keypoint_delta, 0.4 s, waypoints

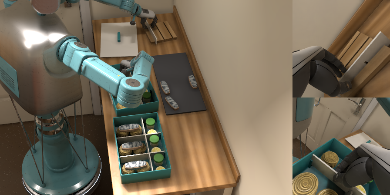R -106 1332 1434, -24 97 -5, -39 -4 92, 0, tips 16 40 124, 21 52 124, 4 51 124. L 20 1344 1876, 6 97 24, -95 13 -30, 22, tips 15 -28 124, 21 -65 125, 4 -65 125. Base. Camera 1386, 0 71 70, 100 0 0

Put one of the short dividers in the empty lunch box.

R501509499t504547469i498470481m501478485 L500500500505499501496501498t500501500i500500500m500500500 B500500500
